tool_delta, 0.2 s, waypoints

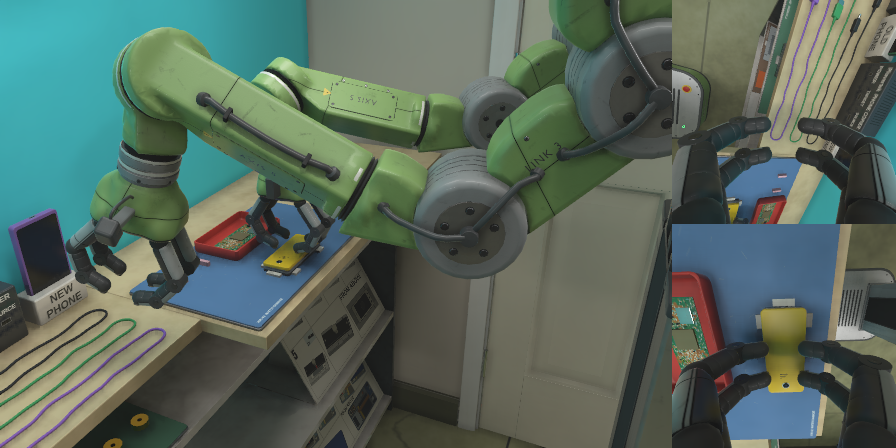R -82 446 853, 0 100 0, 90 0 -43, 28, tips 18 -22 130, 18 22 131, -18 22 131, -18 -22 131. L -241 348 569, -32 95 7, -94 -32 14, 25, tips 18 21 131, 18 -21 131, -18 -20 131, -18 21 131. Camera 1325, -1 43 90, 100 2 0

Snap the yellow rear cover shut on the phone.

R500501493500500500508t500494500i500506500m500506500r500494500 L500500500i500500500m500500500r500500500
